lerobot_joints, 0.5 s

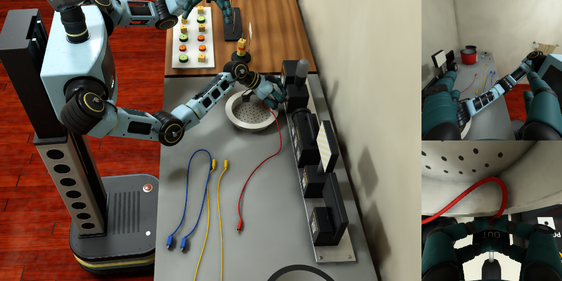R joints 46 -12 -35 62 -18 -65 -45, 697 2 918, 80 -5 -59, 7 100 0, 2, tips 19 -10 108, 19 8 109, -19 5 109, -19 -5 109. L joints 57 28 -16 99 -61 88 -117, 432 67 1238, -18 -96 -22, -98 16 11, 112, tips 19 66 131, 19 -66 131, -19 -66 131, -19 66 131. Torso joints 674. Base. Camera 331 -1041 1981, 6 63 -77, 99 -10 0
{"right_j1.pos": 45.7, "right_j2.pos": -11.8, "right_j3.pos": -35.0, "right_j4.pos": 62.3, "right_j5.pos": -18.4, "right_j6.pos": -65.4, "right_j7.pos": -45.3, "right_grip.pos": 2, "right_thumb_x.pos": 18.5, "right_thumb_y.pos": -10.1, "right_thumb_z.pos": 107.9, "right_index_x.pos": 18.6, "right_index_y.pos": 8.0, "right_index_z.pos": 108.6, "right_middle_x.pos": -18.6, "right_middle_y.pos": 4.5, "right_middle_z.pos": 108.7, "right_ring_x.pos": -18.6, "right_ring_y.pos": -4.6, "right_ring_z.pos": 108.7, "left_j1.pos": 57.4, "left_j2.pos": 28.0, "left_j3.pos": -15.6, "left_j4.pos": 98.7, "left_j5.pos": -61.2, "left_j6.pos": 88.4, "left_j7.pos": -117.3, "left_grip.pos": 100, "left_thumb_x.pos": 18.6, "left_thumb_y.pos": 66.1, "left_thumb_z.pos": 131.0, "left_index_x.pos": 18.6, "left_index_y.pos": -66.2, "left_index_z.pos": 131.0, "left_middle_x.pos": -18.6, "left_middle_y.pos": -66.2, "left_middle_z.pos": 131.0, "left_ring_x.pos": -18.6, "left_ring_y.pos": 66.2, "left_ring_z.pos": 131.0, "t1.pos": 673.6, "forward.pos": 0.0, "left.pos": 0.0, "turn_left.pos": 0.0}

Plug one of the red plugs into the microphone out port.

{"right_j1.pos": 44.6, "right_j2.pos": -11.3, "right_j3.pos": -35.3, "right_j4.pos": 64.4, "right_j5.pos": -18.8, "right_j6.pos": -66.4, "right_j7.pos": -45.3, "right_grip.pos": 0, "right_thumb_x.pos": 18.5, "right_thumb_y.pos": 4.0, "right_thumb_z.pos": 96.1, "right_index_x.pos": 18.6, "right_index_y.pos": -12.0, "right_index_z.pos": 87.8, "right_middle_x.pos": -18.6, "right_middle_y.pos": -15.5, "right_middle_z.pos": 87.7, "right_ring_x.pos": -18.6, "right_ring_y.pos": 15.4, "right_ring_z.pos": 87.7, "left_j1.pos": 57.2, "left_j2.pos": 28.2, "left_j3.pos": -15.4, "left_j4.pos": 99.6, "left_j5.pos": -61.1, "left_j6.pos": 88.2, "left_j7.pos": -116.8, "left_grip.pos": 100, "left_thumb_x.pos": 18.6, "left_thumb_y.pos": 66.1, "left_thumb_z.pos": 131.0, "left_index_x.pos": 18.6, "left_index_y.pos": -66.2, "left_index_z.pos": 131.0, "left_middle_x.pos": -18.6, "left_middle_y.pos": -66.2, "left_middle_z.pos": 131.0, "left_ring_x.pos": -18.6, "left_ring_y.pos": 66.2, "left_ring_z.pos": 131.0, "t1.pos": 673.5, "forward.pos": 0.1, "left.pos": 0.0, "turn_left.pos": 0.0}
